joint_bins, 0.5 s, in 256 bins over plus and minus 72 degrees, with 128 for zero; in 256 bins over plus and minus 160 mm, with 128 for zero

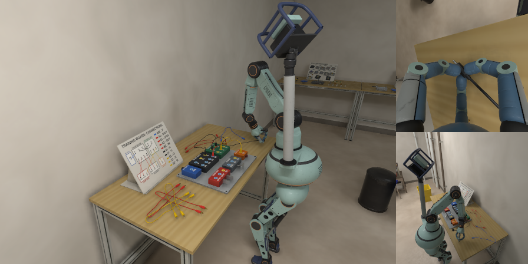R joints 22 32 137 -62 34 -9, 185 -231 860, -38 -42 -83, 56 61 -56, 10, tips 0 -11 131, 12 5 132, -12 6 132. Torso joints 290. Base. Camera -302 1486 1661, 49 -78 -39, -85 -53 0

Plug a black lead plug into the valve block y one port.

128 121 129 135 131 119 0 128 128 128 128 128 128 129 127 127 128 128 128 128
